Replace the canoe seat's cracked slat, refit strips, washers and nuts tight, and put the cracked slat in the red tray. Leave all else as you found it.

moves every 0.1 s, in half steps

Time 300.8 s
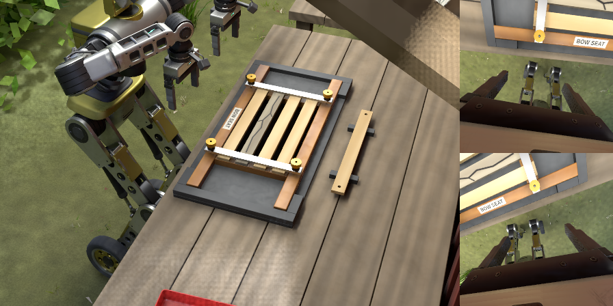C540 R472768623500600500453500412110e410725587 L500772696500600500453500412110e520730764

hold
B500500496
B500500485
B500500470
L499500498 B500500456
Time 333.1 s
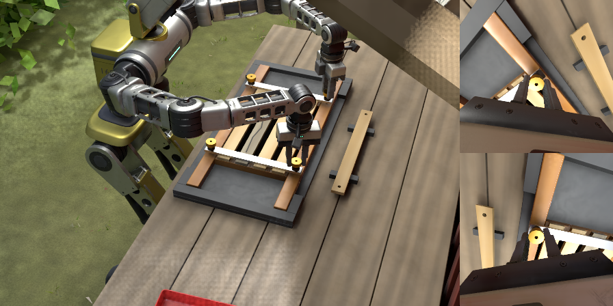C540 R548798587500600500402500481029e479743568 L579798666500600500539500408027e541749728

R500500500500400500500 L500500500500398500500e498490501
R500500500500400500500 L500500500500398500500
R500500500500400500500 L500500500500398500500
R500500500500400500500 L501500502500396500500
R500500500500398500500 L501500502500396500500
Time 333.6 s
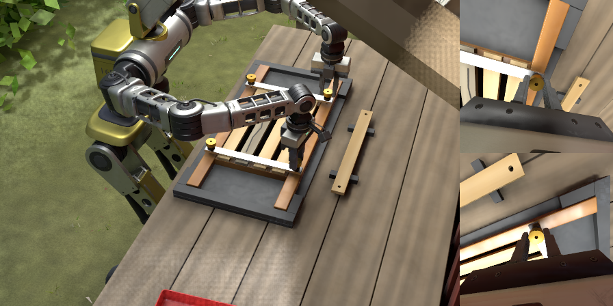C540 R548798587500600500459500409029e479745567 L579798666500600500598500481027e541748728

R500500500500406500500 L501500502500404500500e500494500
R499500498500442500500 L500500500500442500500
R499500498500480500500 L500500500500480500500
hold
hold
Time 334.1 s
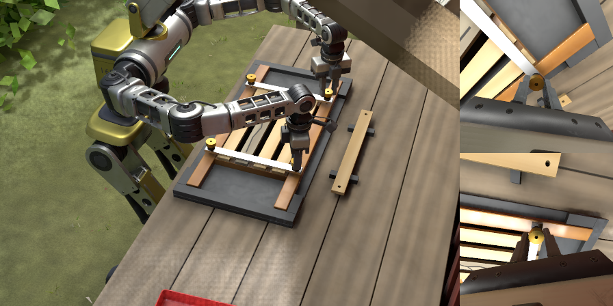C540 R548798587500600500503500400029e479746567 L579798666500600500596500527027e541747728

R500500500500510500510 L501500502500512500512
R500500500500524500500 L501500502500526500500
R500500500500544500500 L500500500500546500500
R500500500500564500500e499490503 L499500498500568500500
R500500500500580500500 L499500498500586500500e499498498
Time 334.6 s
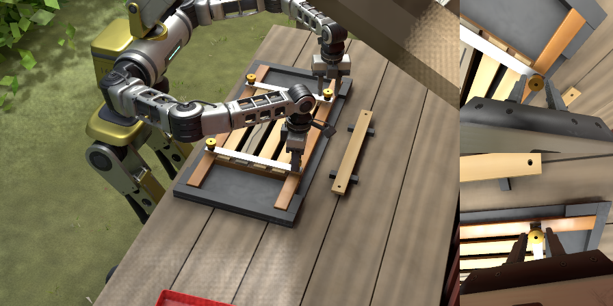C540 R548798587500600500471500404039e479745567 L579798666500600500600500492039e541748728

R500498500500588500500 L500500500500596500500
R500498500500592500500 L500498500500602500500
R500500500500594500500 L500500500500602500500
R500502500500594500500 L500500500500602500500e500500500
R500500500500594500500 L500502500500602500500
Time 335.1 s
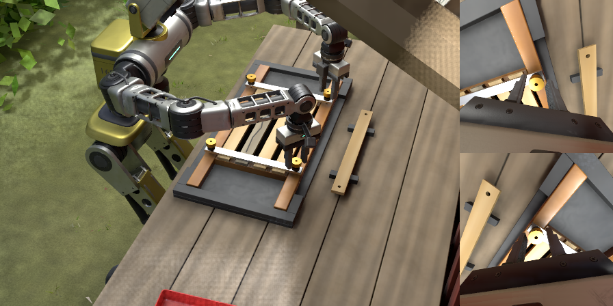C540 R548798587500600500408500460039e479743568 L579798666500600500552500414039e541748728

R500500500500594500500 L500500500500602500500
R501500502500594500500e499490503 L500500500500602500500
R500500500500594500500 L500500500500604500500
R500500500499594498500 L500500500500604500500
R500500500500594500500 L500500500500602500500e501500497
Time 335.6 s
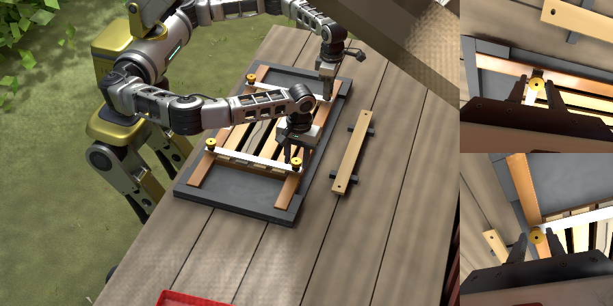C540 R548798587500600500412500547039e479741568 L579798666500600500457500410039e541750728

R500500500500594500500 L500500500500602500500
R500500500500592500500 L500500500500602500500
R500500500500592500500e497486503 L500500500500602500500e499500498
R500500500500594500500 L500500500500602500500
R500498500500594500500 L500500500500602500500
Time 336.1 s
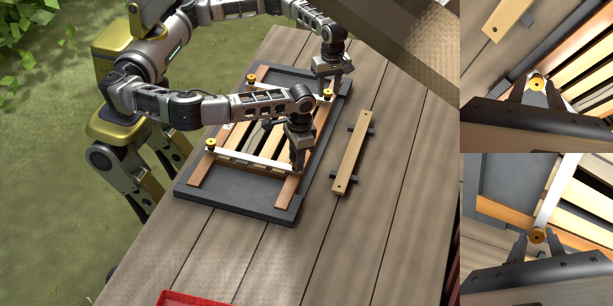C540 R548798587500600500482500598039e479739569 L579798666500600500401500485039e541750728

R500500500500594500500 L500502500500602500500
R500500500500594500500 L500500500500602500500e500500500
R500500500500594500500 L500500500500602500500
R500500500500594500500 L500500500500602500500
R500500500500594500500 L500500500500602500500e500502500
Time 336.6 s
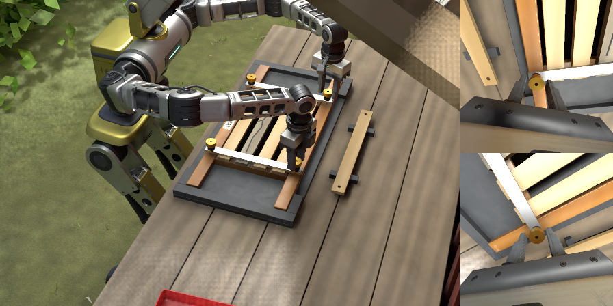C540 R548798587500600500566500576039e478736570 L579798666499600500432500573039e542751728

R500500500500594500500 L500500500500602500500
R500500500498594501500 L500500500499602498500
R500500500498592501500e500484511 L500500500500602500500e499498503
R500500500500594500500 L500500500500604500500
R500500500500594500500 L500500500500604500500
